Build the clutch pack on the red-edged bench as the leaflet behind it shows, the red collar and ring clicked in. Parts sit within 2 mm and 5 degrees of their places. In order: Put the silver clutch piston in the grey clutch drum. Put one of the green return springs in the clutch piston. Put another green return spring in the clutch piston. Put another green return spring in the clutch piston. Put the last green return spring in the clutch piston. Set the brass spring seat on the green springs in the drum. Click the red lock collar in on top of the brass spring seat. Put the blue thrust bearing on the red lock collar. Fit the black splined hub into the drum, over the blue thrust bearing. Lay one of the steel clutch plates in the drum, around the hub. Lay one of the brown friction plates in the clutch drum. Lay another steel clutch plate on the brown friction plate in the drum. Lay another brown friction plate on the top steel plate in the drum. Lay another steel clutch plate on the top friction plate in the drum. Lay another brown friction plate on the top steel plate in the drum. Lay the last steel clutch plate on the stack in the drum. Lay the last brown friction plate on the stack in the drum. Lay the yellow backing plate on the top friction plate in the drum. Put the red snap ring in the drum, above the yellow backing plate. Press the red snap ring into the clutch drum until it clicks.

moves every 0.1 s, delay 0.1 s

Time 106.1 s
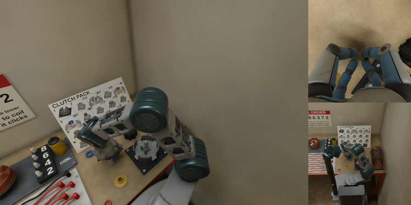C540 R445668343509598519590484540020t500481656i521500657m500520657r481500656e496562317

R499509500501500500500
R500505500
R500502500
hold
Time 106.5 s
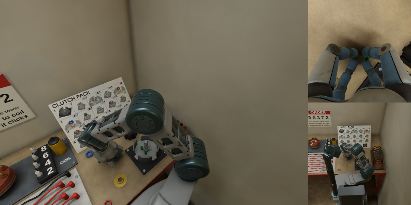C540 R445672344510597520590483540020t500481656i520500657m500520657r481500656e493564317

hold
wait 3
Rt500498501i499500500m500499500r498500501
Rt500494501i503500500m500504500r495500501
Rt500492501i506500500m500506500r492500501
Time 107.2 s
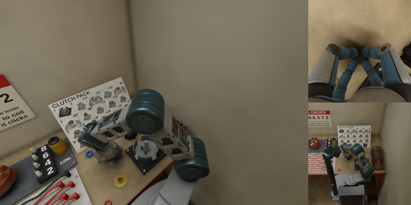C540 R445672343510597520590483540021t500481657i521500657m500521657r480500657e494564317

Rt500492501i506500500m500506500
Rt500493501r495500500
Rt500494501r496500500
hold
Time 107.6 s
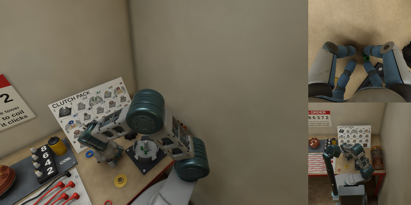C540 R445672344510597520590483540033t500475657i527500657m500527657r474500657e494564317

R500500500t500495501
R500493500r500500501
R500485500t500500501i497500499m500497499r502500499
R500477500t500503499r503500499
R500474500
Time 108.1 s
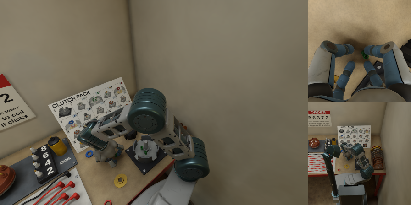C540 R445669344510597520590483540038t500470658i527500657m500527657r472500657e495563317

R500477500t500501500i502500501m500502501r500500501
R500482500r499500501
R500490500
Ri501500500
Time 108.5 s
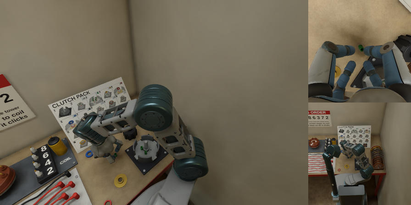C540 R445659343509597520590483540034t500473657i526500657m500526657r473500657e499560317

R500500500
hold
Ri501500500r499500500
Rt500491503i514500504m500510503r486500504
Rt500473506i544500506m500527506r456500506
